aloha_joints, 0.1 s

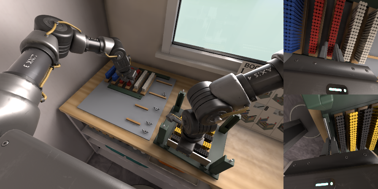R joints 109 -4 -126 123 -50 -2 -51, 362 -50 87, 0 -3 -100, 99 -16 0, 5. L joints 94 33 -124 77 -44 -4 -47, 670 333 44, 34 -2 -94, -5 -100 0, 20. Torso joints 739. Base. Camera 122 30 631, 61 25 -76, 38 -93 0
[1.632, 0.583, -2.168, 1.347, -0.775, -0.071, -0.818, 0.18, 1.895, -0.078, -2.195, 2.144, -0.878, -0.030, -0.882, 0.04, 0.739, 0.000, 0.000, 0.000]

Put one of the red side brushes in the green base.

[1.631, 0.585, -2.169, 1.347, -0.773, -0.072, -0.819, 0.00, 1.899, -0.074, -2.196, 2.162, -0.862, -0.049, -0.872, 0.00, 0.739, 0.000, 0.000, 0.000]
